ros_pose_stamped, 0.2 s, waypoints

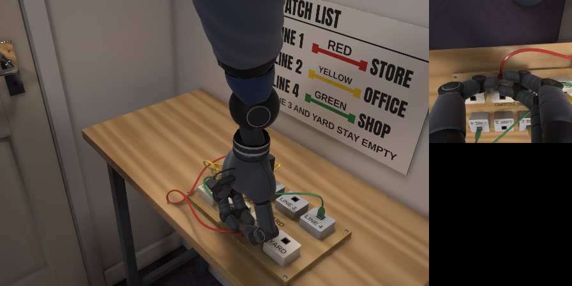R 352 -746 42, -1 1 -100, 73 69 0, 1, tips 0 -14 159, 15 13 161, -15 7 158. Base. Camera -202 -790 605, 82 15 -55, 19 -98 1
pose: {position: {x: 0.3525, y: -0.7456, z: 0.0419}, orientation: {x: -0.396, y: -0.918, z: -0.001, w: 0.006}}
gripper: {position: 0.0010}
thumb: {thumb_x: 0.0000, thumb_y: -0.0136, thumb_z: 0.1589}
index: {index_x: 0.0152, index_y: 0.0132, index_z: 0.1606}
middle: {middle_x: -0.0152, middle_y: 0.0065, middle_z: 0.1576}
base: {forward: 0.0000, left: 0.0000, turn_left: 0.000}

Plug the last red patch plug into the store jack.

pose: {position: {x: 0.3528, y: -0.7476, z: 0.0459}, orientation: {x: -0.390, y: -0.921, z: 0.000, w: 0.005}}
gripper: {position: 0.0009}
thumb: {thumb_x: 0.0000, thumb_y: -0.0085, thumb_z: 0.1556}
index: {index_x: 0.0152, index_y: 0.0067, index_z: 0.1569}
middle: {middle_x: -0.0152, middle_y: 0.0063, middle_z: 0.1574}
base: {forward: 0.0000, left: 0.0001, turn_left: 0.000}
